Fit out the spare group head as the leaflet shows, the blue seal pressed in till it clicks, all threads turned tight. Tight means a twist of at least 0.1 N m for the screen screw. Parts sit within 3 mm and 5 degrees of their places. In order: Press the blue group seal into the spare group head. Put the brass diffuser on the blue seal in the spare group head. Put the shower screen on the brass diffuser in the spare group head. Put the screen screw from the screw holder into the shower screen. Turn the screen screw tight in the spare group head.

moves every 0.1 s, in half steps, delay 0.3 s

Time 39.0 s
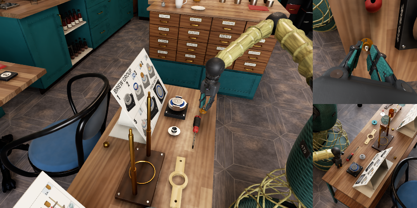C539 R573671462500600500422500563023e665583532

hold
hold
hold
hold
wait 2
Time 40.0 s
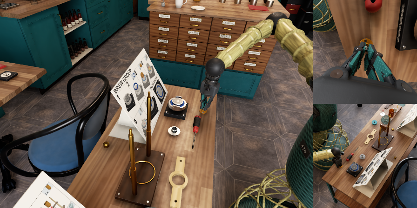C539 R573672462500600500422500563009e665583532

R499468498500498500500
R496450499500488500500
R489436499502474499500
R479430498502462499500
R468434498502456499500
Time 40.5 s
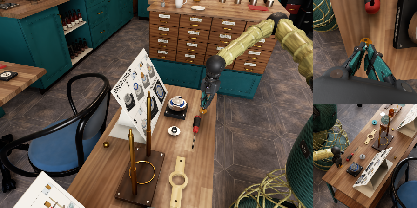C539 R573667462500600500421500562009e666583532

R463442500501452498500
R461450500502452499500
R456458500502452499500
R454464498500452500500
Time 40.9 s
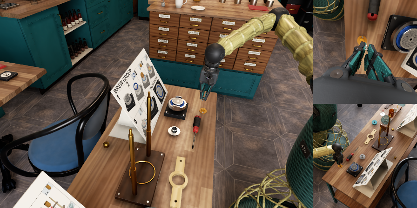C539 R568653462500600501407500536009e665577532

R450472499500452500500
R446478500501452502500
R444490499500452500500
R444500499500452500500
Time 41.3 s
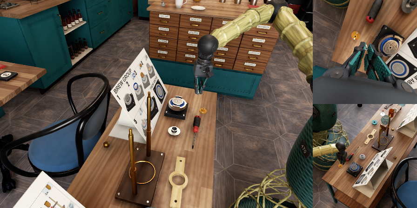C539 R558644462500600501400500500009e656566529

R444508499500454500500
R446516500501456502500
R450524499501462502500
R458528497500466500500
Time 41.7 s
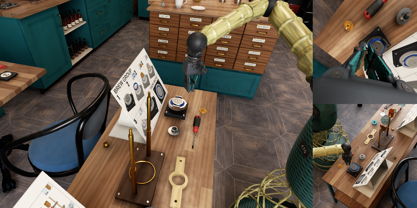C539 R546643462500600501407501464009e646558525

R468530498498472501500
R477532500498478501500
R485528500501486502500
R496524499
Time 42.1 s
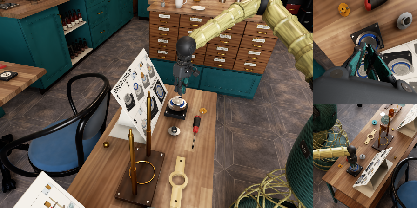C539 R536648462500600501420501439009e634556522

R499512498
R502504499500500500500
hold
hold
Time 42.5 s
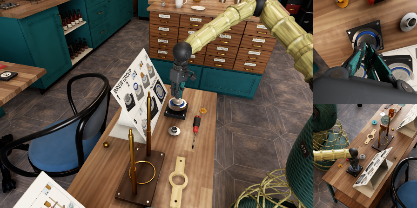C539 R533654462500600500426500433009e630557521

hold
R501500496
R500502494
R499504496
R499508498
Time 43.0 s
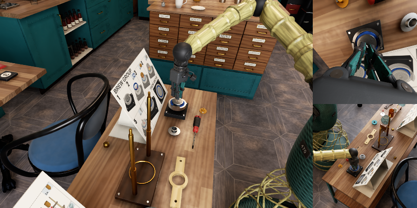C539 R533654462500600500426500433009e630557521

R499510498
R499510498
R500510500
R500510500
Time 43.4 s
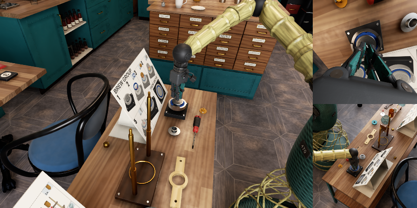C539 R533656462500600500426500433009e629557521

R499510498
R499508498
R501508498
R502510499
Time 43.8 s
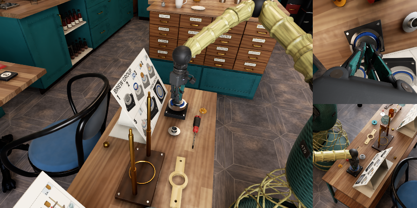C539 R533658462500600500426500433009e628558521

R500498500
hold
R502500499
hold
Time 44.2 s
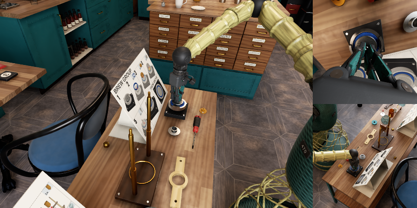C539 R533659462500600500426500433009e628558521

hold
hold
R506500500500542500500
R509502504498586501500
R511502503498602501500
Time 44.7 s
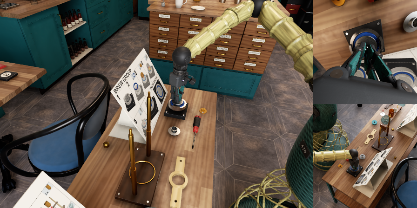C539 R533659462500600500426500433009e628558521

R513502501498602501500
R512504499499600498500
R514504496499600498500
R513502494498600501500
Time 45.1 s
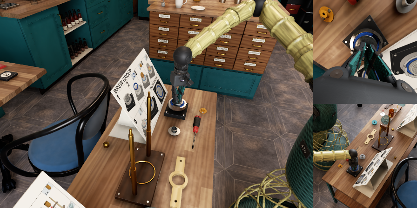C539 R534659462499600500403499477009e629557521

R511504493498600501500
R510504491500600500500
R508504490499600498500
R508504490498600501500e496490495
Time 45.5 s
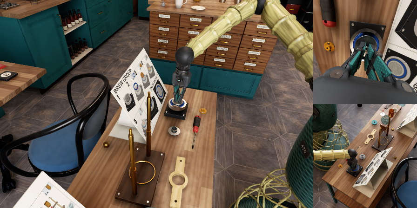C539 R536659462499600500413500550009e631554521

R505504488498602501500
R503504489498600501500
R501504487498600501500
R499504488498602501500
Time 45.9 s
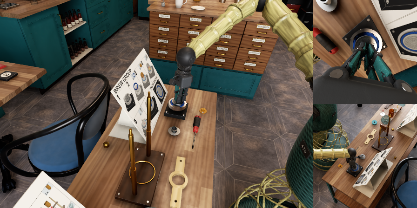C539 R538659460500600500471500596009e630551519

R497504488498600501500
R495504489500602500500
R493504489500604500500
R492504492498606501500
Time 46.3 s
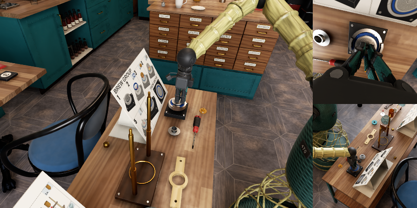C539 R538659458500600500545500589009e627546516

R490504494498606501500
R491504496498606501500
R489504499498608501500e481474476
R492504500498598501500e483476478
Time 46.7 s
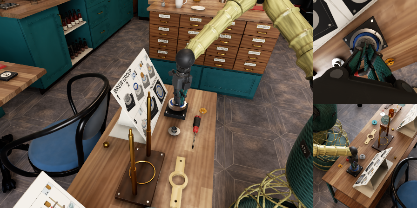C539 R536659457500600500594500533009e623539511

R494506502500576500500e483478478
R496506501500550500511
R499506498500522500500
hold
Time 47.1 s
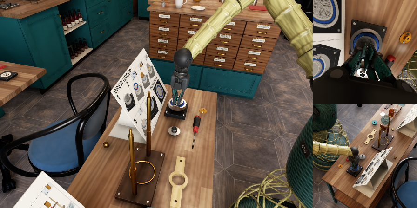C539 R534659457500600499591500458009e620533506

R501506498
R504504499502478499500
R508502498502434499500
R510500499502402499500
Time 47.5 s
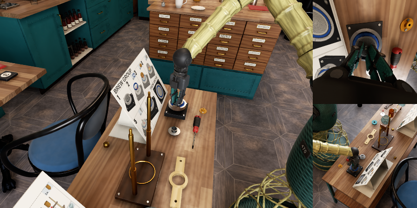C539 R533659457500600500579500439019e619531504

R513500501500394500500
R510500499500394500500
R508500500502394499500
R507500502502396499500e517534524
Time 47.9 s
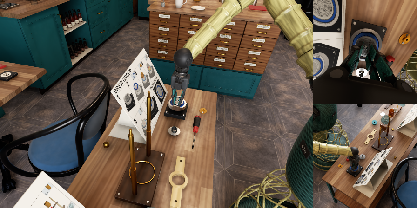C539 R535659457500600500597500478020e621535508

R507500504500398500500
R508500508500398500500
R506500507502398499500
R504500507502398499500
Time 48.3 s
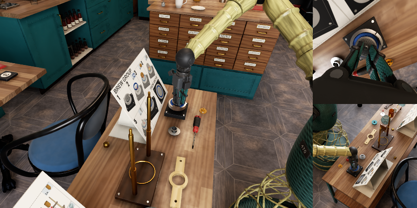C539 R536659457500600500584500554020e625542513

R500500508500400500500
R500500508500400500500
R500500508502402499500
R496500507502402499500
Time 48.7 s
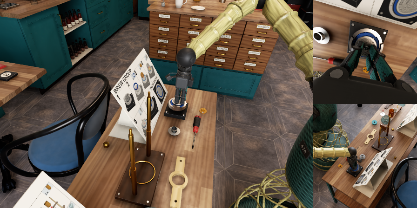C539 R538659459500600500522500598020e628548517

R494500508502402499500
R493500506500402500500
R493500504500402500500
R492500502500400500500
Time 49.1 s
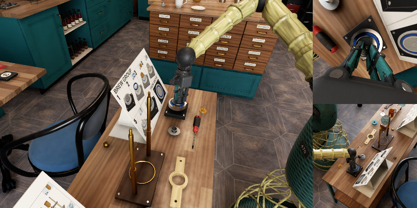C539 R538659461500600500450500587020e630552519

R490500503502400499500e498518507
R490500501502398499500
R491500498500398500500
R491500496500398500500
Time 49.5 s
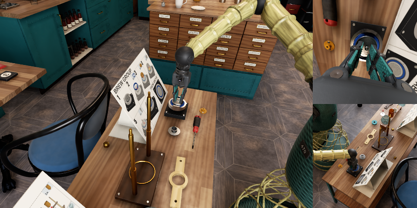C539 R536659462500600500404500529020e630555521

R492500494500398500500
R492500492500398500500
R494500491500396500500
R497500490502396501500
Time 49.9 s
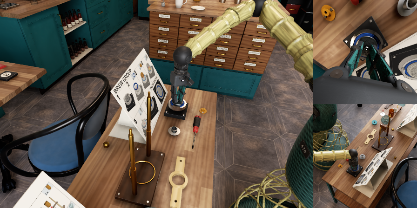C539 R534659462500600500411500454020e629558521

R499500488502398501500
R499500490500400500500
R500500492500414500500
R500500494500434500500
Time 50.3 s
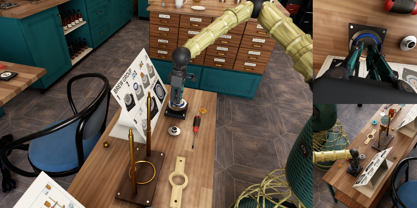C539 R533659460500600500469500405020e627559521

R501500496502462499500e499508502
hold
R500500500500498500500
hold
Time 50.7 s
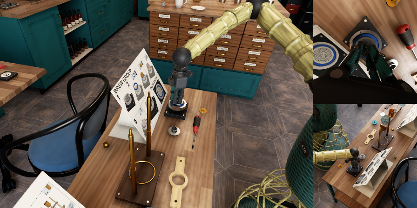C539 R533659458500600500532500405020e627561522

hold
hold
R499502498
R499504498
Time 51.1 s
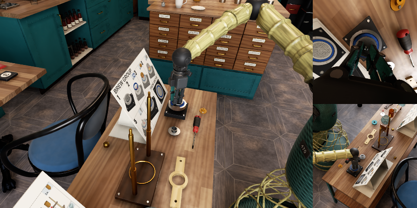C539 R533659458500600500538500408020e626562522

R500500500
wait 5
R499500498500500500480
hold
R499500498
hold
hold
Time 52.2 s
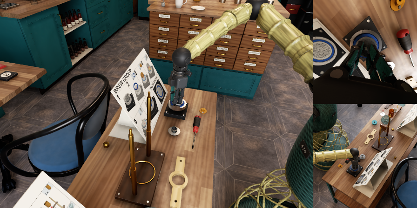C539 R532659458500600500538500407017e626562522

hold
R500500500500544500500
R499500504500586500500
R500500506498602501500
R502500508499604502500
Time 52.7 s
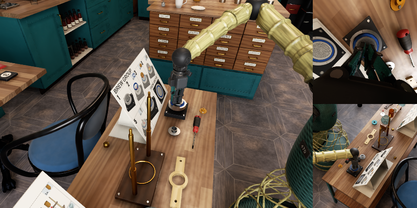C539 R532659458500600500538500408009e626561522

R504500507500604500500
R506500507500604500500
R508500506500602500500
R507498504498602501500
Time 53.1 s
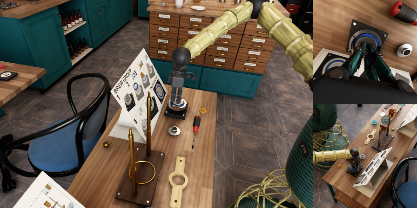C539 R532659460500600500469500405009e627560521

R509498504498602501500
R511498501500602500500e506496500
R510498499500602500500e506494500
R512498497498602501500
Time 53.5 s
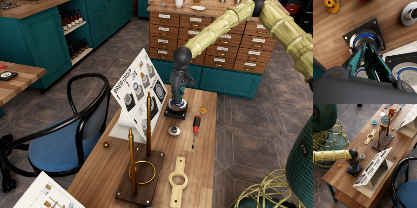C539 R534659462500600500411500454009e629557521

R512498497498602501500
R511498495500602500500
R511498493498600501500
R508498492498598501500
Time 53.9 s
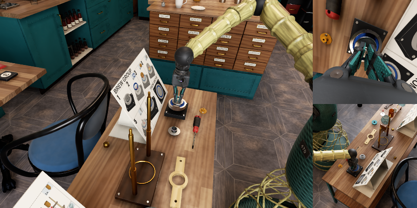C539 R536659462500600500404500529009e630556521

R508498490498598501500
R506498490498598501500
R503498489498600501500
R503498487498602501500
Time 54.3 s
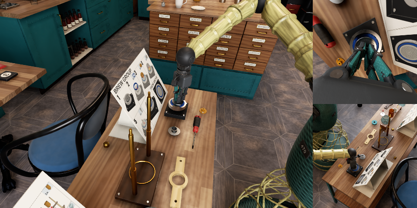C539 R537659461500600500451500587009e630552519

R501498487498602501500
R499498488498602501500
R497498488498602501500e491480488
R495498491498602501500
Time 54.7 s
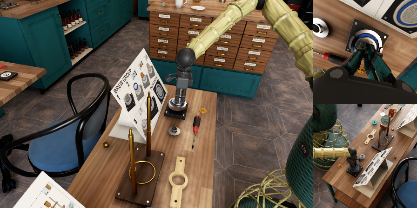C539 R537659459500600500524500597009e627547517

R495498491499604502500
R494498491501604502500
R492498494501604502500
R493498496499606502500
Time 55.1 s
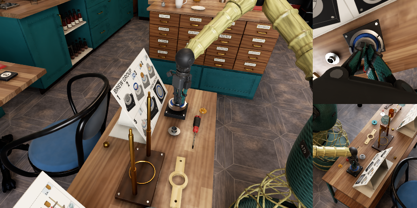C539 R536659457501600500585500553009e624542513

R493498498499600502500
R495498497501580502500
R497498497500554500511
R499498496500528500500
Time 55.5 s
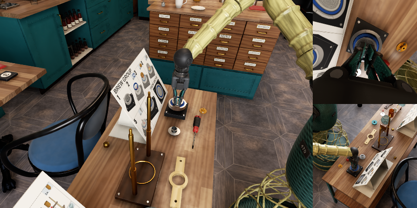C539 R534659457500600500597499477009e621536508

hold
hold
R499500498501482502500
R503500497501440502500
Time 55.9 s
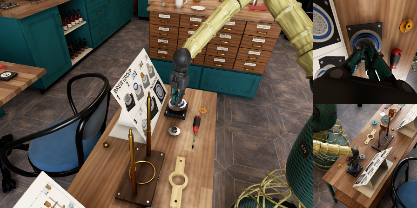C539 R533659457501600500579499439020e619531504

R509498495502406499500e516534529
R512498497502396499500
R510500499502394499500
R509500502502396499500
